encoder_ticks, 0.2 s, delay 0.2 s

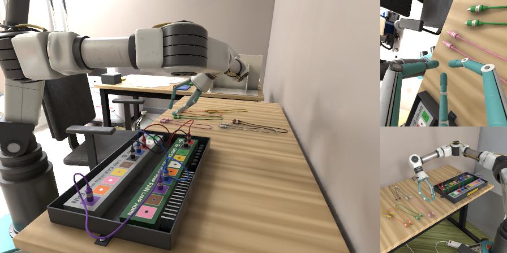R joints 113 41 -108 79 -42 87 -100, 544 -75 77, -48 45 -75, 48 -58 -66, 22, tips 0 -17 200, 15 9 200, -15 9 199. Torso joints 151. Base. Camera 187 -887 346, 44 82 -36, 89 -46 2
3328,2510,816,2946,1570,3042,909,22,0,-17,200,15,9,200,-15,9,199,151,0,0,2048

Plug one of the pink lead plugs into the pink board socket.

3282,2486,831,2894,1593,3040,826,22,0,-18,200,15,9,199,-15,9,199,151,0,0,2048
